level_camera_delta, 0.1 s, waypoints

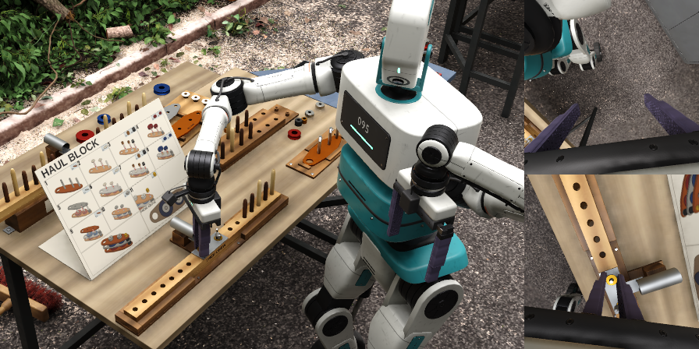R -91 1262 1325, 0 100 0, -43 0 90, 20. L 343 997 1055, 0 100 0, 40 0 -92, 128. Base. Camera 1319, 3 61 79, 100 -5 0

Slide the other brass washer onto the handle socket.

R500503500500500500510 L500500500 B499500500
